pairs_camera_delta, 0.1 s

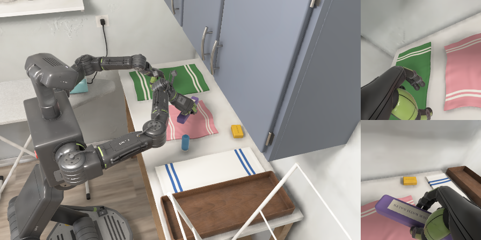R 40 -53 1616, 15 40 90, 91 31 -28, 34, tips 15 19 124, 23 69 125, 6 68 125, -10 42 57, -22 42 51. L -128 -184 1774, -4 73 68, -70 47 -54, 46, tips 15 -16 124, 24 -77 126, 6 -77 125, -10 -40 66, -21 -39 59. Base. Camera 1228, 4 -73 -68

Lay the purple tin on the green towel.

R: position x=+1 y=+0 z=+0 grip=-15 thumb thumb_x=+2 thumb_y=+28 thumb_z=-7 index index_x=-1 index_y=-12 index_z=-3 middle middle_x=+0 middle_y=-11 middle_z=-4 ring ring_x=+0 ring_y=+0 ring_z=+0 little little_x=+1 little_y=-1 little_z=+1 | L: position x=+1 y=+0 z=+1 rotation rx=+0.0 ry=+0.0 rz=+0.0 grip=+1 thumb thumb_x=+0 thumb_y=+0 thumb_z=+0 index index_x=+0 index_y=+0 index_z=+0 middle middle_x=+0 middle_y=+0 middle_z=+0 ring ring_x=+0 ring_y=+0 ring_z=+0 little little_x=-1 little_y=+0 little_z=+0 | base forward=+36 left=+1 turn_left=+7.1
